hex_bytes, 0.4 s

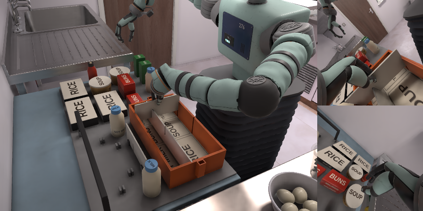R -142 399 1047, 0 100 0, -97 0 -25, 19, tips 13 24 105, 18 55 105, 3 55 105. L -1 533 760, 1 99 11, 38 9 -92, 0, tips 13 -34 103, 18 -44 105, 4 -44 104. Base. Camera 649, 0 59 81, 100 0 0

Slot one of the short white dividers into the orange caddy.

7FB800801800800800C228008008008008008008008008007E9809817800800800FFF8008008008008057EE8017FF80C800800800
